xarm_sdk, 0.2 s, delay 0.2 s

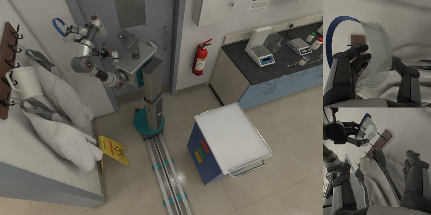R 382 176 1382, 27 72 64, 88 8 -46, 126, tips 0 -76 145, 23 74 147, 0 74 147, -23 74 147. L 398 285 1575, 77 62 -14, -8 -12 -99, 36, tips 0 33 145, 23 -29 146, 0 -21 146, -23 -30 145. Base. Camera -773 834 2361, 30 -44 -85, -83 -56 0
right.set_servo_cartesian([381.9, 175.9, 1381.8, -35.7, -38.1, -60.9])
right.set_gripper_position(850)
right.move_thumb(0.0, -76.0, 144.5)
right.move_index(23.0, 73.6, 146.9)
right.move_middle(0.0, 74.1, 146.6)
right.move_ring(-23.0, 74.2, 146.6)
left.set_servo_cartesian([398.0, 285.2, 1575.1, -98.1, -2.4, -50.9])
left.set_gripper_position(241)
left.move_thumb(0.0, 32.7, 144.5)
left.move_index(23.0, -28.7, 146.1)
left.move_middle(0.0, -20.8, 146.0)
left.move_ring(-23.0, -29.8, 145.4)
base.move(0.0, 0.0, 0.0)

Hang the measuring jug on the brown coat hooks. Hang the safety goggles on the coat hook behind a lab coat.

right.set_servo_cartesian([384.3, 173.9, 1381.3, -35.8, -38.0, -61.0])
right.move_thumb(0.0, -76.0, 144.9)
right.move_index(23.0, 73.8, 147.3)
right.move_middle(0.0, 73.2, 146.7)
right.move_ring(-23.0, 73.7, 146.1)
left.set_servo_cartesian([400.7, 283.2, 1575.1, -98.2, -2.2, -50.9])
left.set_gripper_position(144)
left.move_thumb(0.0, 12.1, 139.3)
left.move_index(23.0, -17.2, 143.3)
left.move_middle(0.0, -9.4, 142.3)
left.move_ring(-23.0, -18.8, 143.4)
base.move(0.6, -0.4, 0.0)
